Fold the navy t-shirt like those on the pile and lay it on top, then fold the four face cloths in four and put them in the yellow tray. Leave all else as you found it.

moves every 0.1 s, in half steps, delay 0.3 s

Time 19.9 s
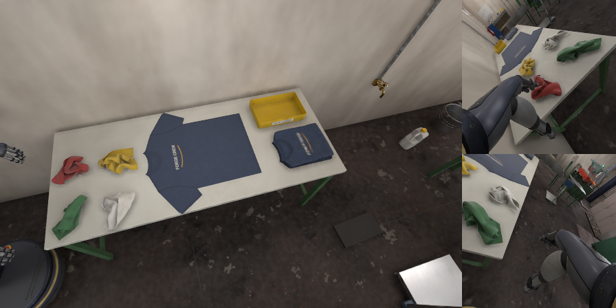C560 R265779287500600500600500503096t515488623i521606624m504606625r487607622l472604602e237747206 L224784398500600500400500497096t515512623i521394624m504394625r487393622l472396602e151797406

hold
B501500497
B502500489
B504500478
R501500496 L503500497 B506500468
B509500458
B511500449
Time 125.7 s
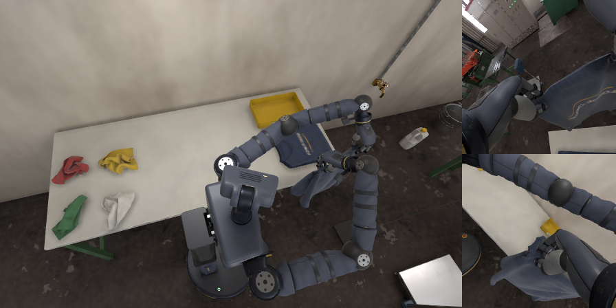C560 R608727366500600499448501586001t514543622i520559625m505559625r487556623l473555610e616715279 L652727393500600500448500586002t523460623i527442626m503444625r488448621l472447610e570712414

Lt496467483r500502500 B507500500
R501500503 Lm501510496 B514500500
B521500500
B527500500
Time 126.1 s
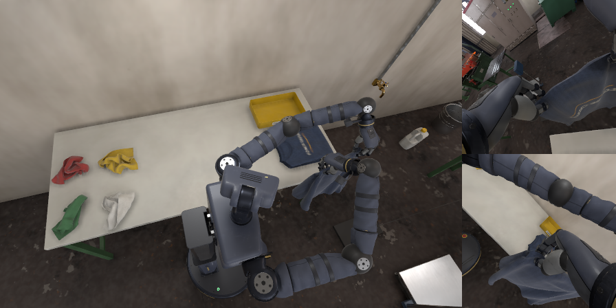C560 R609727364500600499450501587001t513543622i520559625m505559625r487556623l473555610e615715277 L653727391500600500450500587002t524460624i530443626m504444625r488449622l472448610e573712412

Ll500501500 B533500500
B539500500
B544500500
L502500501 B548500500
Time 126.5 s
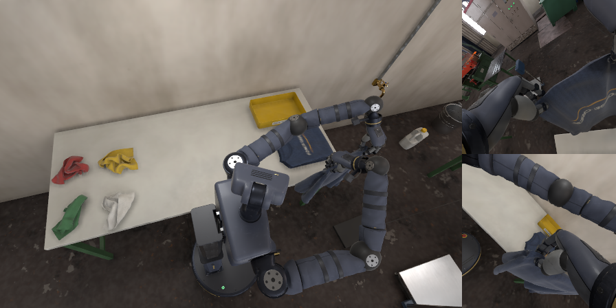C560 R619727367500600499450501587001t513543622i520559625m505559625r487556623l473555610e624715279 L663727393500600500450500587002t524460624i530443626m504444626r488450622l472448610e582712414

B553500500
B557500500
B560500500
B563500500
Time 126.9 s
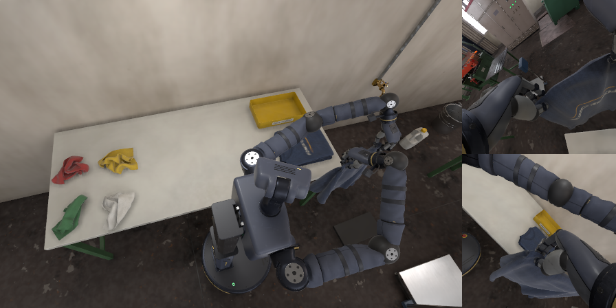C560 R638727373500600499450501587001t513543622i520559625m505559625r487556623l473555610e642715284 L682727398500600500450500587002t524460624i530443626m504444626r488450622l472449610e600712419

B565500500
B566500500
B567500500
B567500500
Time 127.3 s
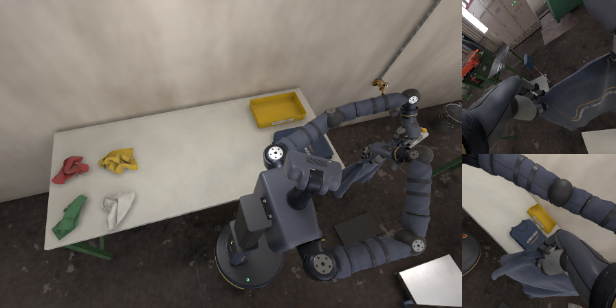C560 R664727380500600499450501587001t513543622i520559625m505559625r487556623l473555610e667715291 L708727406500600500450500587002t524460624i530443626m504444626r488450622l472449610e625712426

B566500500
B565500500
B563500500
B560500499
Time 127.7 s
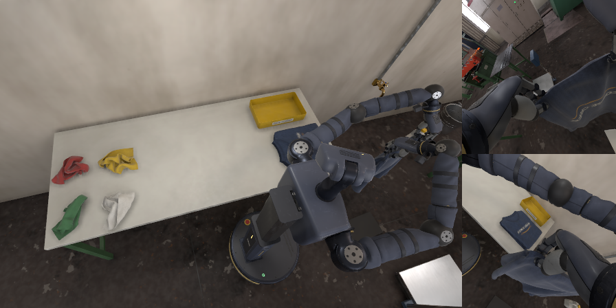C560 R693727387500600499450501587001t513543622i520559625m505559625r487556623l473555610e696715299 L737727413500600500450500587002t524460624i530443626m504444626r488450622l472449610e654712434

B557500499
B553500500
B548500500
B544500500
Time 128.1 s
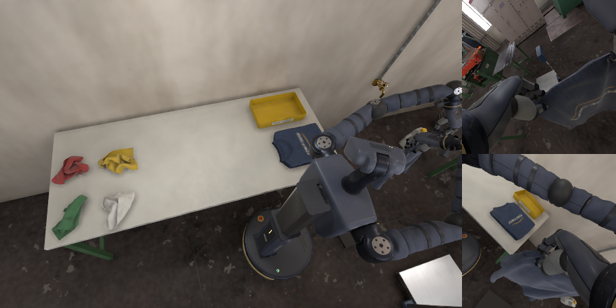C560 R720727395500600499450501587001t513543622i520559625m505559625r487556623l473555610e722715306 L764727420500600500450500587002t524460624i530443626m504444626r488450622l472449610e681712441

B539500500
B533500500
B526500500
B520500500
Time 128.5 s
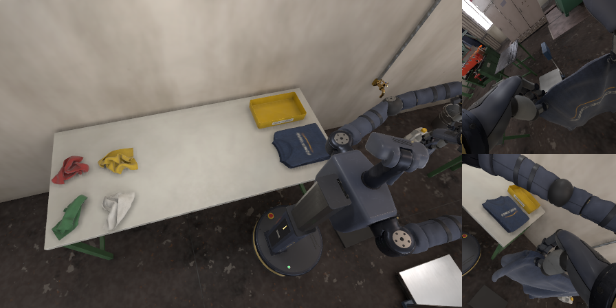C560 R740727400500600499450501587001t513543622i520559625m505559625r487556623l473555610e743715311 L784727426500600500450500587002t524460624i530443626m504444626r488450622l472449610e702712447

B514500500
R494498498 B508500500
B502500502
B499500507
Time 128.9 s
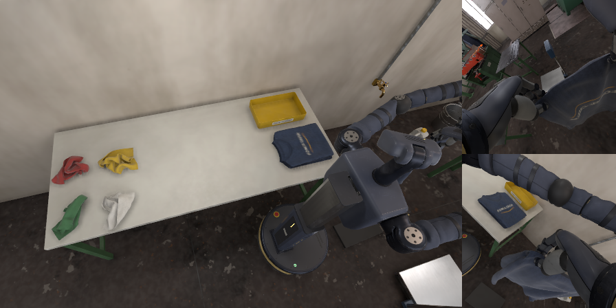C560 R750727403500600499450501587001t513543622i520559625m505559625r487556623l473555610e755715315 L794727429500600500450500587002t524460624i530443626m504444626r488450622l472449610e713712450

B499500516
B500500525
R499500504 L498500506 B500500533
B500500540
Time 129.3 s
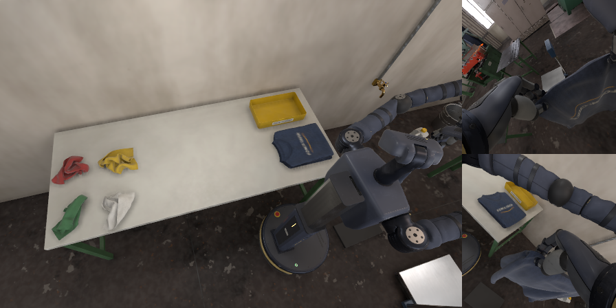C560 R750727404500600499449501586001t513543622i520559625m505559625r487556623l473555610e757715316 L794727430500600500449500586002t524460624i530443626m504444626r488450622l472449610e714712451

Lm501510495 B500500547
R496498500 B500500553
L496498499500498500500 B500500559
R497498501 L497498501 B500500565
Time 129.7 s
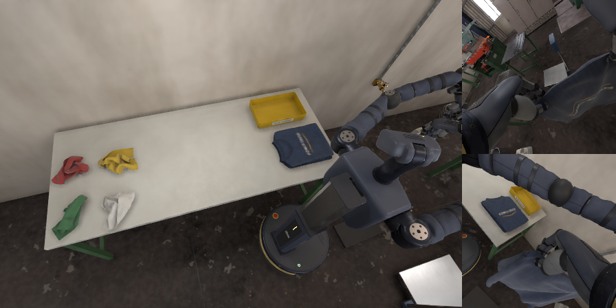C560 R744727415500600499440501580001t514543622i520559625m505559625r487556623l473555610e760715327 L784727447500600500440500580002t524460624i530443626m504444626r488450622l472449610e704712457

B500500570
R497500501500498500500 B500500574
B500500577
R498498499 L496498499 B500500579
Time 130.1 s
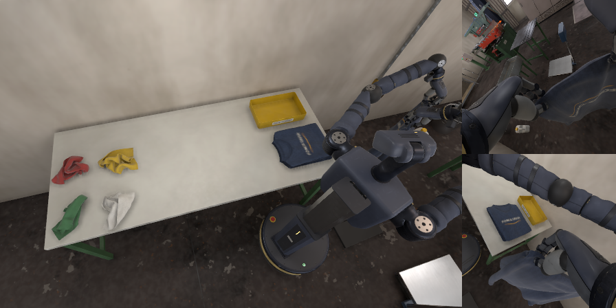C560 R729727432500600499426501567001t514543622i520560625m505559625r487556623l473555610e761715347 L763727470500600500426500567002t524460624i530443626m505444626r488450622l472449610e683712466

B500500580
B500500582
B500500582
B500500581
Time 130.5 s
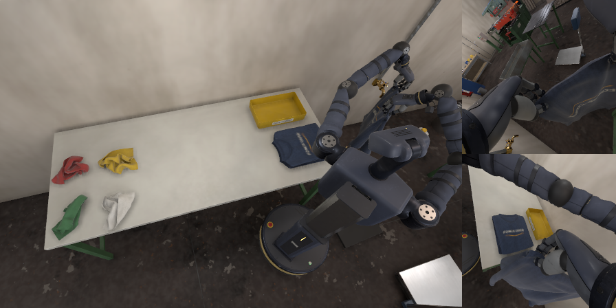C560 R706727450500600499412501547001t515543622i520560625m504559625r487556623l473555610e758715374 L730727495500600500412500547002t523460624i530442626m505444626r488450622l472449610e654712472

B500500579
B500500576
B500500573
B500500569
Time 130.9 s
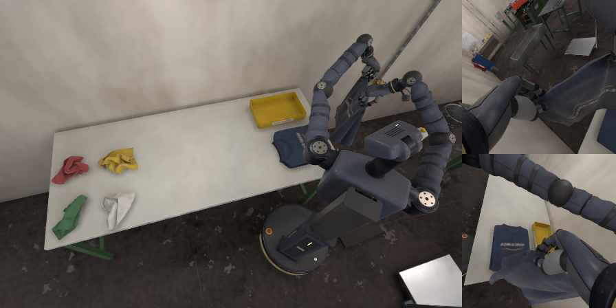C560 R679727461501600500403501524001t515544622i520560625m504559625r487555622l473555610e747715401 L691727511500600500403500524002t522460624i530443626m505444626r488450622l472449610e623712470

Rr500498499 B500500564
L503498499 B500500558
B500500552
B500500545
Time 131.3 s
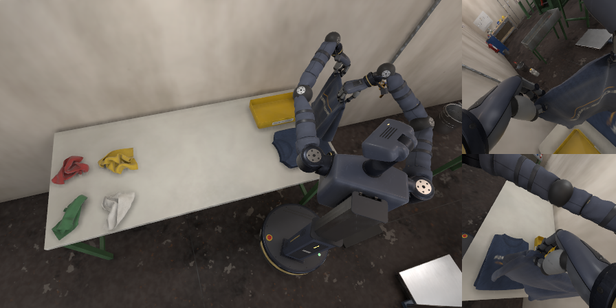C560 R653727466501600500400501502000t516544622i520560625m504559625r487555622l473555610e733715423 L654727517500600500400500502002t521460624i531443626m505443626r488449622l472449610e596712461

B500500537
B500500530
R504500500 L504500500 B500500522
B500500514
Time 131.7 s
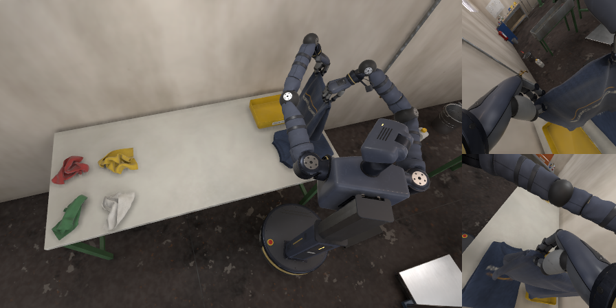C560 R634727465501600500401501487000t516544622i520560626m504558625r487555622l473555610e719715436 L628727516500600500401500487002t520460624i531443626m505443626r488449622l472449610e578712452

R504498500 L506500500
hold
L503498499
hold
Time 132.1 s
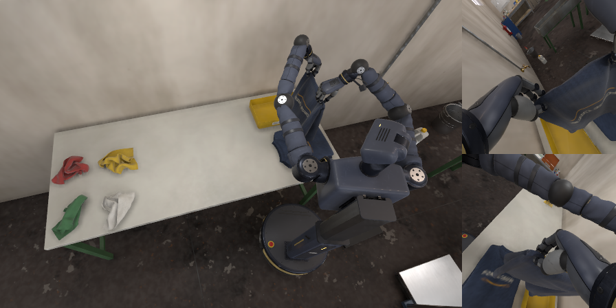C560 R628727464501600500402501481000t516544622i520560626m504558625r487555622l473555610e713715441 L618727514500600500402500481002t520460624i531443626m505443626r488449622l472449610e571712447

hold
hold
hold
hold
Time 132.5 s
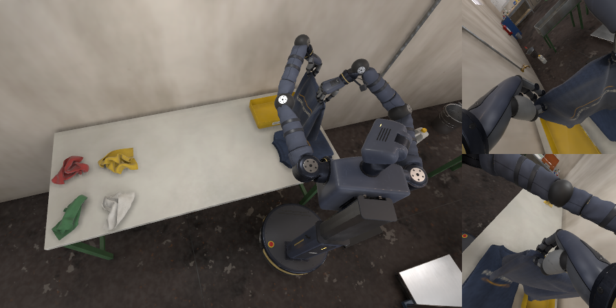C560 R628727464501600500402501481000t516544622i520560626m504558625r487555622l473555610e713715441 L619727515500600500402500481002t520460624i531443626m505443626r488449622l472449610e571712447

hold
hold
hold
hold
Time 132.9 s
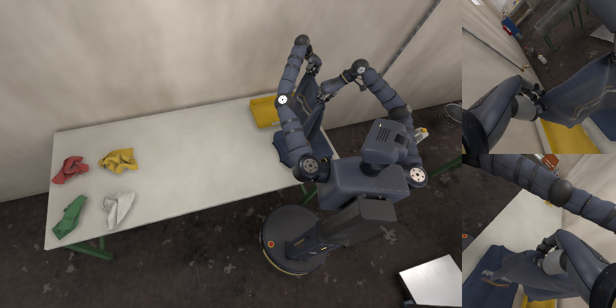C560 R628727464501600500402501481000t516544622i520560626m504558625r487555622l473555610e713715441 L619727515500600500402500481002t520460624i531443626m505443626r488449622l472449610e571712447

hold
hold
hold
hold
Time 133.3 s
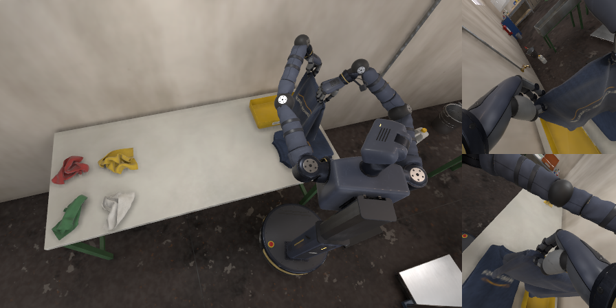C560 R628727464501600500402501481000t516544622i520560626m504558625r487555622l473555610e713715441 L619727515500600500402500481002t520460624i531443626m505443626r488449622l472449610e571712447

hold
hold
hold
hold
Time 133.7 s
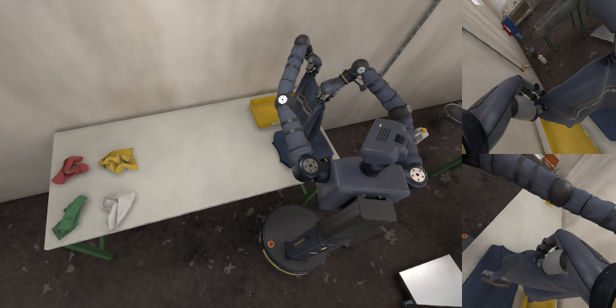C560 R628727464501600500402501481000t516544622i520560626m504558625r487555622l473555610e713715441 L619727515500600500402500481002t520460624i531443626m505443626r488449622l472449610e571712447

hold
hold
hold
hold
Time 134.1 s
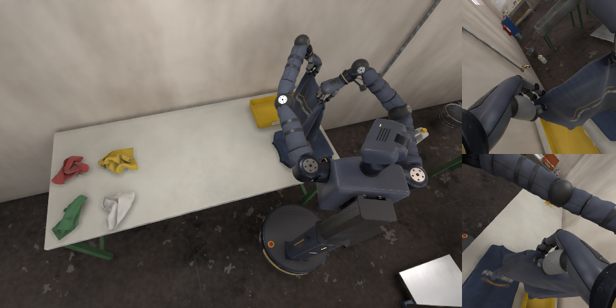C560 R628727464501600500402501481000t516544622i520560626m504558625r487555622l473555610e713715441 L619727515500600500402500481002t520460624i531443626m505443626r488449622l472449610e571712447

hold
hold
hold
hold
